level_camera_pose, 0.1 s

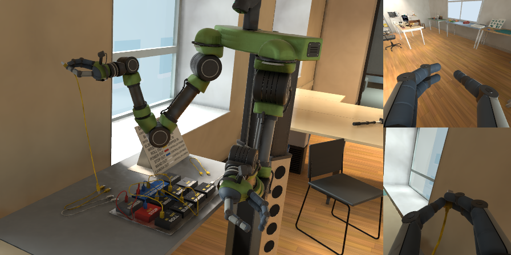R -460 271 1586, -98 -10 -19, -14 -39 91, 2, tips 0 -11 144, 12 3 143, -12 14 147. L 187 501 862, 33 35 -88, -94 8 -33, 24, tips 0 21 145, 12 -20 147, -12 -20 146. Base. Camera 927, 2 29 96, 100 -7 0
R385568646402490481486461591002t500500500i500500500m500500500 L547625465533535412406508467024t500500500i500500500m500500500 B500500500

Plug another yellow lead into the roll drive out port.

R385568646402490481486461591000t500508496m500484493 Lt500501500m500499501
